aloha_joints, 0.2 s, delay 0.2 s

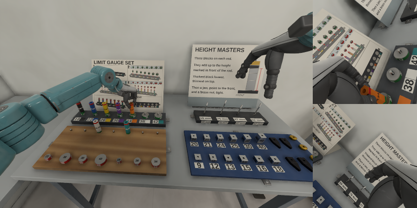R joints 96 55 -41 113 74 -111 46, 480 -291 303, 0 0 -100, 100 0 0, 96, tips 15 -12 123, 21 106 124, 4 106 125. L joints 92 18 -77 53 79 -57 -2, 696 101 79, 0 0 -100, -81 58 0, 6, tips 15 -32 124, 15 -61 125, 7 -45 63. Torso joints 261. Base. Camera 174 -4 462, 81 -4 -59, -5 -100 0
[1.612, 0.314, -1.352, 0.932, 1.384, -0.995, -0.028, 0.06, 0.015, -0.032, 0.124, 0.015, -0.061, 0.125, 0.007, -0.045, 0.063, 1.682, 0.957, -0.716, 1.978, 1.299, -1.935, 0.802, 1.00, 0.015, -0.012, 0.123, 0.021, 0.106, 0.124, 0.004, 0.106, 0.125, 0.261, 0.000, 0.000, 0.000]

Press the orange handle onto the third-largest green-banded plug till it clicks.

[1.610, 0.313, -1.352, 0.932, 1.382, -0.995, -0.027, 0.05, 0.015, -0.031, 0.124, 0.015, -0.061, 0.125, 0.007, -0.045, 0.063, 1.682, 0.957, -0.716, 1.978, 1.298, -1.935, 0.802, 1.00, 0.015, -0.012, 0.123, 0.021, 0.106, 0.124, 0.004, 0.106, 0.125, 0.261, 0.000, 0.000, 0.000]
